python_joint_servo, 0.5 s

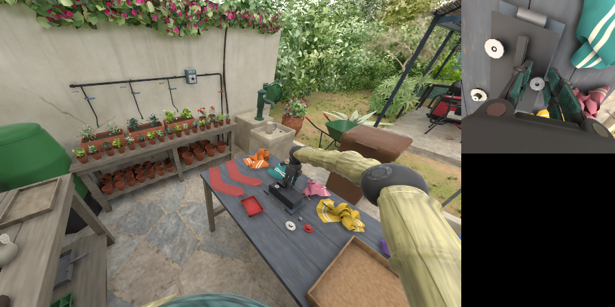R joints 98 -12 43 47 133 63 -27, 905 199 105, 0 -1 -100, 95 -31 0, 32. Torso joints 744. Base. Camera 120 54 811, 65 51 -56, 62 -78 0
arm.servo_j([1.705, -0.211, 0.744, 0.813, 2.317, 1.102, -0.479])
arm.gripper.move(0.032)
torso.move(0.744)
base.move(0.000, 0.000, 0.000)

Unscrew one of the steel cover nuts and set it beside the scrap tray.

arm.servo_j([1.738, -0.151, 0.746, 0.922, 2.295, 1.061, -0.461])
arm.gripper.move(0.031)
